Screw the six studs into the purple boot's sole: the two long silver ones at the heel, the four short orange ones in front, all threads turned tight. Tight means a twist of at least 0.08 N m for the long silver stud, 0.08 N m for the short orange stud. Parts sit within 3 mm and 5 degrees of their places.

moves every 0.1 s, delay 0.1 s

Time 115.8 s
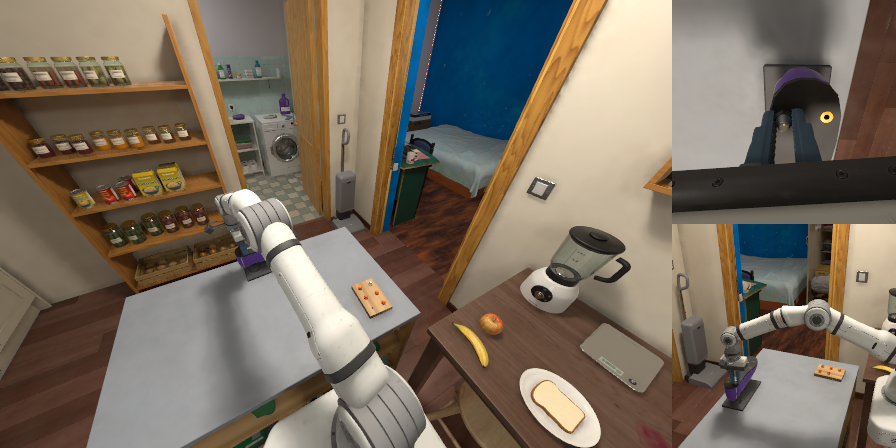C537 R408659411500600500452500588015e464571342

R500500500500561500500
R500500500500561500500
R500500500500561499500
R500500500500562499500
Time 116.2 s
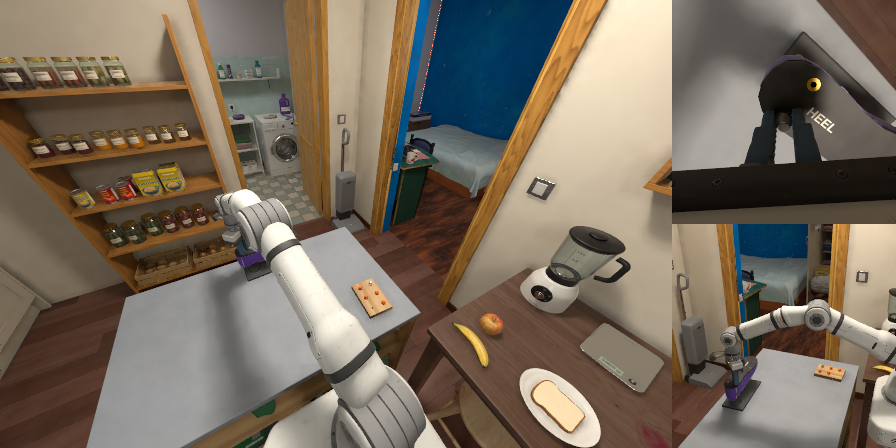C537 R408659411500600500538500593015e464571342

R500500500500562500500
R500500500501561500500
R500500500501561499500
R501500500500561500500
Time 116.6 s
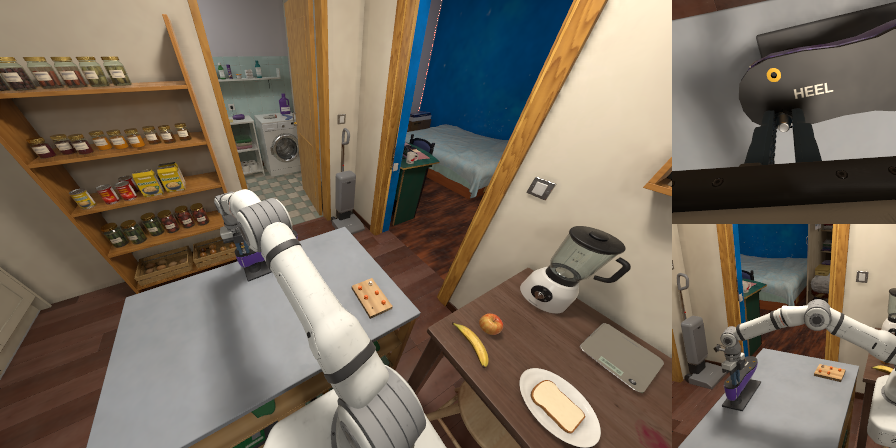C537 R408659411500600500596500528015e464571342

R501500500500561500500
R501500500500562499500
R501500500500562499500
R501500500500561499500
